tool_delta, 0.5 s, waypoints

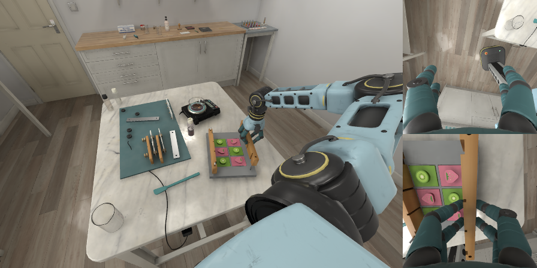R 219 542 500, 0 100 1, 100 0 4, 13, tips 19 -15 130, 19 15 130, -19 14 130, -19 -15 130. L -480 178 -109, 0 100 0, 85 0 53, 112, tips 19 66 131, 19 -66 131, -19 -66 131, -19 66 131. Base. Head -43 46. Camera 654, 0 71 70, 100 0 0

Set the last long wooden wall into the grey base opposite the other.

R500500543500500500487t500520491i500466478m500466478r500533480 L500500500 B500500500
